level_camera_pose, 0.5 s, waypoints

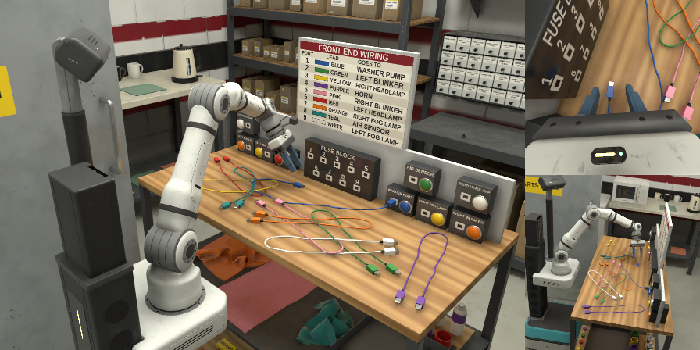R 116 661 1549, 50 84 -21, -39 1 -92, 48. Base. Camera 748, 0 41 91, 100 0 0
R529665637550584479461501408048 B500500500

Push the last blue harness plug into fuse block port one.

R527673639548584477455501411048
